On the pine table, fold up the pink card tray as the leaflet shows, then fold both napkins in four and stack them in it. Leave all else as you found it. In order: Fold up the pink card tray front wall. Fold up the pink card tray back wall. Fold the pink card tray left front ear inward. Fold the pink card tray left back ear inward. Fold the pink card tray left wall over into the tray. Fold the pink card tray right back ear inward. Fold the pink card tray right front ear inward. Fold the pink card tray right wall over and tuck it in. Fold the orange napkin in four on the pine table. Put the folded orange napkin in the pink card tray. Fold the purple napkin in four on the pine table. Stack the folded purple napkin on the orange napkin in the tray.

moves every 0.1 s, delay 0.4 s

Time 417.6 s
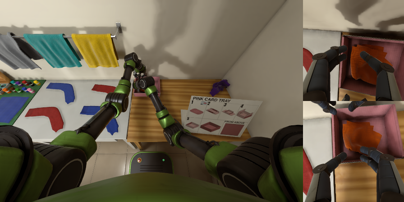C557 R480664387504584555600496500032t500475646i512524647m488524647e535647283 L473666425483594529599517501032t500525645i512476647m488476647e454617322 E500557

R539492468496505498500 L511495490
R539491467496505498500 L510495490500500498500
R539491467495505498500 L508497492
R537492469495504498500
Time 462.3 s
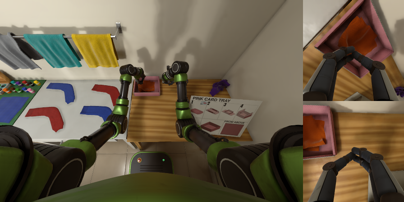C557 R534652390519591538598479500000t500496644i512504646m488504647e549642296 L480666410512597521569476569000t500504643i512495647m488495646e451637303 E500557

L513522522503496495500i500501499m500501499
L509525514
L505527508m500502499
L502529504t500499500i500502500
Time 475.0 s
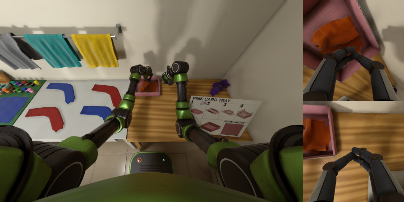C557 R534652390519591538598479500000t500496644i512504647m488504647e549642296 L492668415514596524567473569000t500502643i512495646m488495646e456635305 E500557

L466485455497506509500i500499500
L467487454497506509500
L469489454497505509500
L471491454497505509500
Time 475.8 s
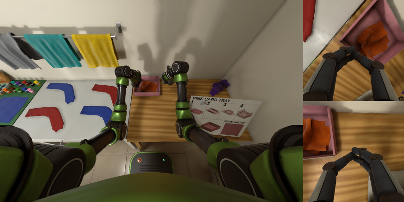C557 R534651390519591538598479500000t500496644i512504647m488504647e549642296 L469658388499598518578490562000t500502643i512495646m488495646e449645291 E500557

L486499472
L492499483
hold
L499499497500500501500
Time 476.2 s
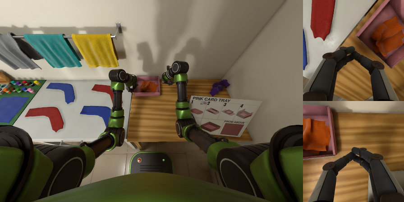C557 R534651390519591538598479500000t500496644i512504647m488504647e549642296 L462656375493599515581497558000t500502643i512495646m488495646e447649284 E500557

hold
hold
L503500506500499499500
L506500513501497498500
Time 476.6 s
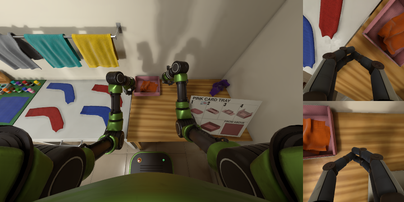C557 R534652390519591538598479500000t500496644i512504647m488504647e549642296 L459656371491599514582499557000t500502643i512495646m488495646e446650282 E500557

L510501522501496496500
L512502527502495495500
L513503530502494495500
L514504533503493494500
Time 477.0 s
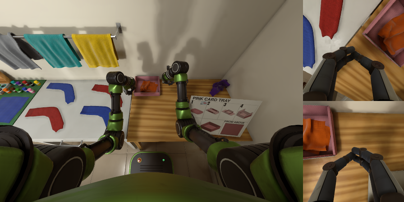C557 R534651390519591538598479500000t500496644i512504647m488504647e549642296 L460656373491599514581499558000t500502643i512495646m488495646e446650283 E500557

L515505535503492494500
L516507537503492493500
L517509538503492493500
L517510540503492493500t500503500
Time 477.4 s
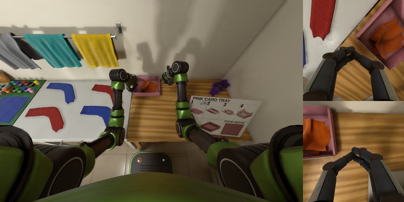C557 R534652390519591538598479500000t500496644i512504647m488504647e549642296 L464657382495599516578494563000t500502643i512495646m488495646e447647288 E500557

L518511540503491492500
L518512541504491492500
L519513542504491493500t500502501
L519514543504491494500
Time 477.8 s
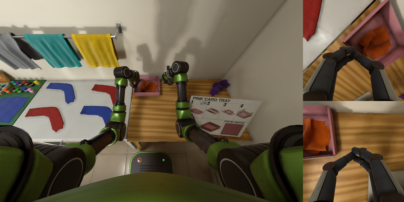C557 R534652390519591538598479500000t500496644i512504647m488504647e549642296 L469660394501598518571487569000t500503643i512495646m488495646e449644294 E500557

L520516544503491494500
L520518544503491494500i500501500
L519520540503491495500t500500501
L516522534503491495500
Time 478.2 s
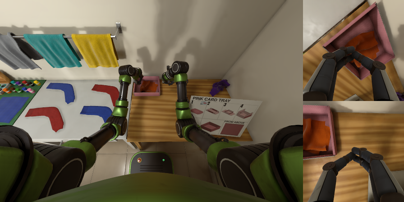C557 R534651390519591538598479500000t500496644i512504647m488504647e549642296 L475665408507597521562479575000t500505643i512495646m488495646e451639300 E500557

L512524525503492496500t500499500m500501500
L508526516503494497500t500499500i500501500
L505527509
L503529504
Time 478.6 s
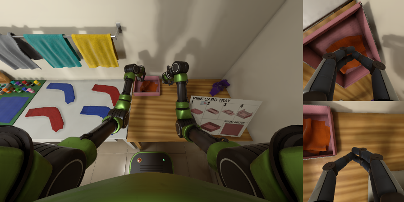C557 R534652390519591538598479500000t500496644i512504647m488504647e549642296 L481671421510596524553474580000t500505644i512495646m488495646e454633308 E500557

L502529502i500502499
L501527501t500499500
L500521500
L500514499m500502499
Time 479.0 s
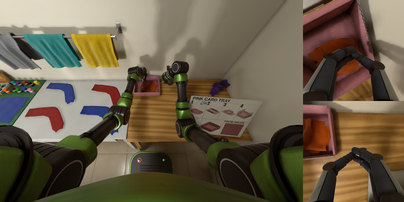C557 R534651390519591538598479500000t500496644i512504647m488504647e549642296 L484680426511596527549471583000t500504644i512495646m488495646e455630311 E500557

L500509499t500499500
L499506499t500495498i500505498m500505498
L497503499t500488494i500510495m500510495
L494502498t500481490i500515492m500516492
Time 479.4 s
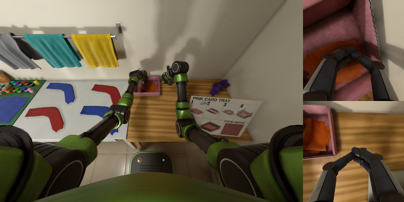C557 R534652390519591538598479500000t500496644i512504647m488504647e549642296 L484688426511596527548471583000t500504644i512495646m488495646e455629311 E500557

L492500498i500514493
L492500498
L492499498
L492499498
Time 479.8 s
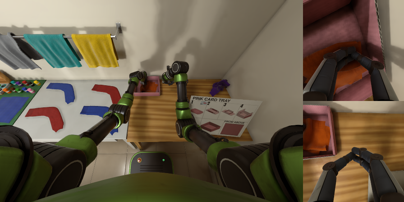C557 R534651390519591538598479500000t500496644i512504647m488504647e549642296 L483689427511596527548471582000t500501643i512497645m488497645e455629312 E500557

L491499498
L491499498
L491499498
L491499498
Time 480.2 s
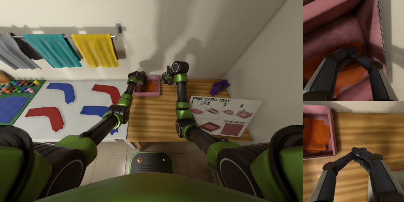C557 R534651390519591538598479500000t500496644i512504647m488504647e549642296 L481689426511596527548471582000t500500643i512497645m488497645e454630311 E500557

L492499498
L492499498
hold
hold
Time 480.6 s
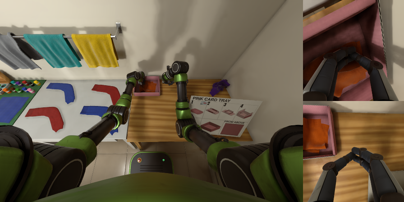C557 R534651390519591538598479500000t500496644i512504647m488504647e549642296 L478689426511596527548471582000t500500643i512497645m488497645e453630311 E500557

hold
hold
R497500503499503501500
R495501507499506503500
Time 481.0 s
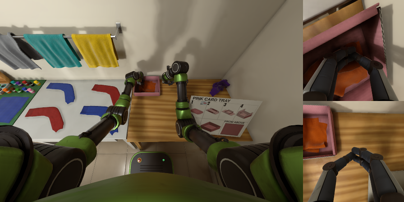C557 R534651390519591538598479500000t500496644i512504647m488504647e549642296 L476689426511596527548471582000t500500643i512497645m488497645e452631310 E500557

R492502512498509505500
R491503515498511506500
R489504517498512506500
R488505518498513507500
R487505519498514507500
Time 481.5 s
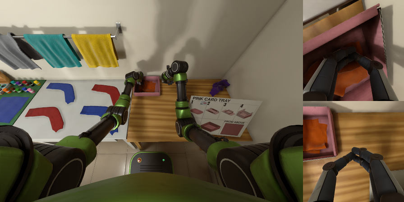C557 R533652392519591536598481496000t500496644i512504647m488504647e549642297 L476689426511596527548471582000t500500643i512497645m488497645e452631310 E500557

R486505520498515508500
R485507520497515508500
R484507521497516509500
R483509521497517509500
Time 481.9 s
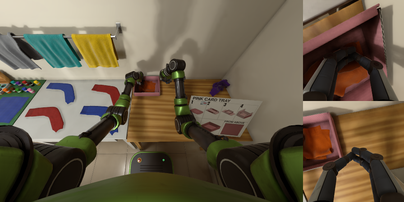C557 R529654398517594530598488482000t500496644i512504647m488504647e547639301 L476689426511596527548471582000t500500643i512497645m488497645e452631310 E500557

R482509521498517510500
R481510521500517511500
R480510521501517512500
R479511520502518512500
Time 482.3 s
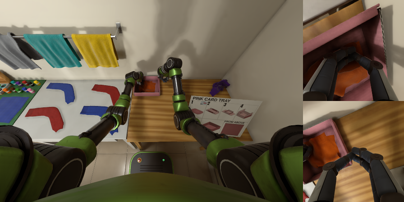C557 R524656405513596524594496465000t500496644i512504647m488504647e545635306 L476689426511596527548471582000t500500643i512497645m488497645e452631310 E500557

R479511520503518512500
R478512519503518512500
R477513519503517512500
R477515518503517512500
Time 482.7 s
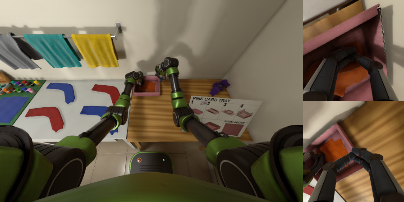C557 R518660411505597522585507448000t500496644i512504647m488504647e544632308 L476689426511596527548471582000t500500643i512497645m488497645e452631310 E500557

R478516517503517512500
R478516516503517512500
R479517516503516511500
R478520516503513509500
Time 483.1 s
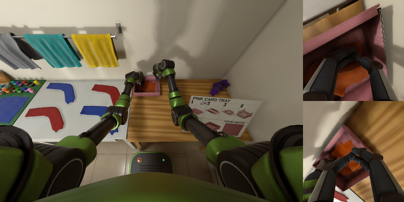C557 R510664418497597524572519433000t500496644i512504647m488504647e542631309 L476689426511596527548471582000t500500643i512497645m488497645e452631310 E500557

R479523515503511507500
R481526513503509505500
R483528510503507504500
R488527507503505502500
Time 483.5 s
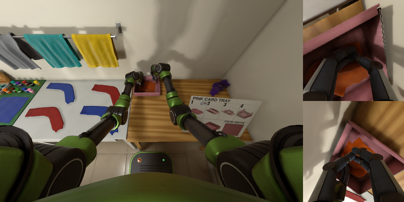C557 R504669423491596527558527423000t500496644i512504647m488504647e540630310 L476689426511596527548471582000t500500643i512497645m488497645e452631310 E500557

R493527504
R496525502
R498523500
R499518499
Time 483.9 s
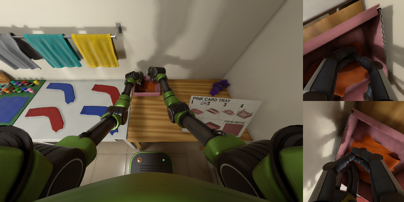C557 R498678428488594531548533419000t500496644i512504647m488504647e537627312 L476689426511596527548471582000t500500643i512497645m488497645e452631310 E500557

R500512498
R500507499
R501505498
R503503497t500508497i500492497m500493497
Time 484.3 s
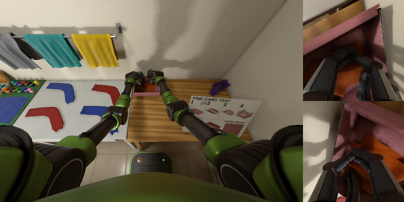C557 R497686429488594532547534418000t500496644i512504647m488504647e535624314 L476689426511596527548471582000t500500643i512497645m488497645e452631310 E500557

R505502495t500515492i500487494m500488494
R507501495t500518490i500484492m500486493 L500499499
R508500495m500487493
R508500494t500516491
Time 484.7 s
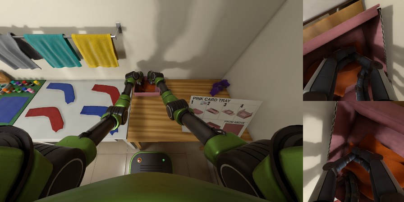C557 R497689429488594532547534418000t500497644i512504646m488503646e535623315 L476689426511596527548471582000t500500643i512497645m488497645e452631310 E500557

R508500494
R508499494
R508499494
R508500494
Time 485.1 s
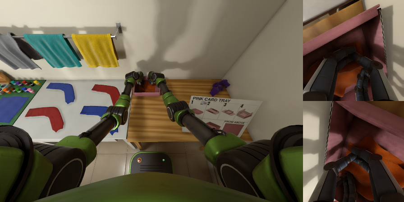C557 R499689428488594532547534418000t500500643i512502646m488502645e536626313 L476689426511596527548471582000t500500643i512497645m488497645e452631310 E500557

R507499495
R505499496
hold
hold
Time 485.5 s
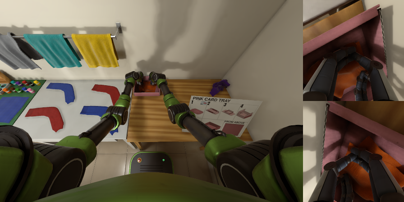C557 R501689427488594532547534418000t500500643i512502646m488502645e537628312 L476689426511596527548471582000t500500643i512497645m488497645e452631310 E500557

hold
hold
hold
hold
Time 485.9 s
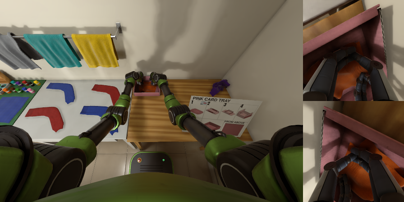C557 R502689426488594532547534418000t500500643i512502646m488502645e538630310 L476689426511596527548471582000t500500643i512497645m488497645e452631310 E500557

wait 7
R500491498 L501491498
R499482498 L501482498
R499472498 L502473498
R499466498 L502468498
R500465497500498498500 L501467496500501500500
R502466496499495496500 L500467494499503501500
R506467493497490493500t500508497i500492496m500493497 L498468488498505502500t500488493i500512494m500512494
R511467489496486490500t500503499i500496498m500498499 L496468480498507504500t500494497i500507497m500507497
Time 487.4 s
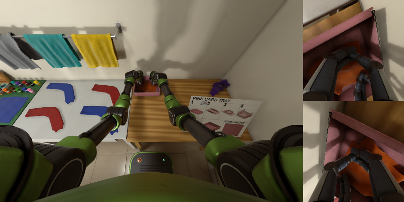C557 R502684425488594532547534418000t500500643i512502646m488502645e538631309 L476684425511596527548471582000t500500643i512497645m488497645e452632309 E500557

R517468485496484488500t500498501i500500499m500501500 L494469469498509504500t500501500i500502499m500502499
R523469481496483487500t500496501i500501500m500502500 L492471460498510505500t500503501i500499500m500499500
R527471477495482487500t500497501 L490474455498511505500
R529472475495481486500t500499500 L489477453497511505500
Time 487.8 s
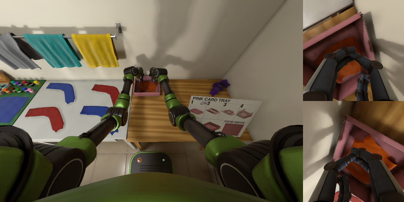C557 R503674424491595530553530421000t500499643i512502646m488503646e539630309 L476674424511596526551472581000t500500643i512497645m488497645e451633308 E500557

R529475474496481486500 L488481454497510506500
R528478474497481485500i500499499 L488484455497509507500
R526480474499482486500 L487487456497509508500
R525481473501482486500 L487488456497508508500
